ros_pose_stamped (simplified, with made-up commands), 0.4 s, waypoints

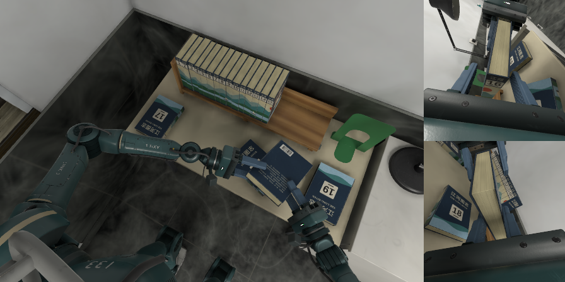R 480 -191 950, 59 80 -10, 32 -12 94, 29. L 478 -92 964, 26 -94 -20, -32 11 -94, 62. Base. Camera 263 -112 1695, 30 24 -92, 50 -87 -7
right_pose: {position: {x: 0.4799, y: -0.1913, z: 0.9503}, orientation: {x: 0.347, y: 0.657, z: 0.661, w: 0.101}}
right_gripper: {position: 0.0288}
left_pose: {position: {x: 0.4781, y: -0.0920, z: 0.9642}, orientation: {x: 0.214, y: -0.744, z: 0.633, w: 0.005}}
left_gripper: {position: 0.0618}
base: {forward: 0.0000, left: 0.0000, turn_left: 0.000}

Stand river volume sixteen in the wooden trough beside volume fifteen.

right_pose: {position: {x: 0.4792, y: -0.1908, z: 0.9519}, orientation: {x: 0.348, y: 0.657, z: 0.662, w: 0.101}}
right_gripper: {position: 0.0000}
left_pose: {position: {x: 0.4778, y: -0.0919, z: 0.9644}, orientation: {x: 0.214, y: -0.744, z: 0.633, w: 0.005}}
left_gripper: {position: 0.0086}
base: {forward: 0.0000, left: 0.0003, turn_left: 0.000}
